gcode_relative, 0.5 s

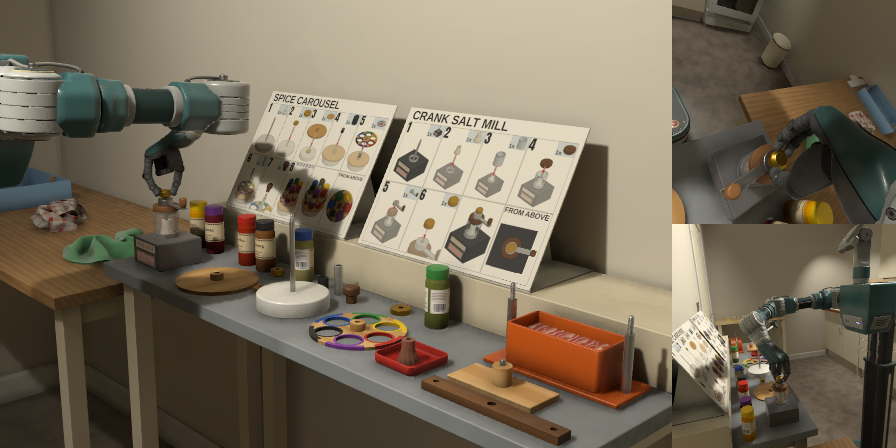R 512 118 167, -1 -2 -100, -52 85 -1, 18, tips 14 27 124, 24 60 125, 6 61 125, -10 40 61, -21 40 55. Camera -644 -1472 569, 71 66 -24, 68 -73 0

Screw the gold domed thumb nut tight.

G91 G1 X2.9 Y-0.3 Z-0.4 A0.1 B-0.9 C-44.0 S3.3
M100 (index) -0.4 0.9 0.5
M100 (ring) 0.2 0.3 -3.7
M100 (little) -0.8 0.3 -2.5
